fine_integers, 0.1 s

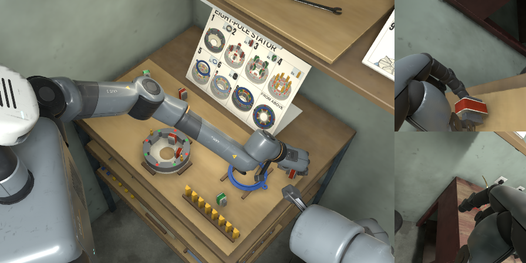R 555 -243 494, 0 0 -100, 100 0 0, 71, tips 17 -13 122, 29 105 124, 6 44 75, -13 40 67. L 727 136 57, 22 25 -94, -87 48 -8, 16, tips 16 -23 123, 25 -66 125, 6 -44 72, -13 -40 64. Base. Camera 240 -393 1200, 17 55 -82, 95 -31 -1
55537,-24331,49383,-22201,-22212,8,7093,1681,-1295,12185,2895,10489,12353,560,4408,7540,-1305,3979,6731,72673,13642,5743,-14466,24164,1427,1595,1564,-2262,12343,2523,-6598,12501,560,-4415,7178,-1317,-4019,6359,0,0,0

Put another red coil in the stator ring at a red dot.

55490,-24307,49414,-22205,-22215,7,7091,1682,-1267,12195,2905,10494,12350,560,4407,7530,-1313,3966,6756,71614,14105,7427,-15123,23879,1373,95,1828,-4233,11850,2380,-4779,11866,560,-4415,6961,-1315,-4021,6126,1,1,-1
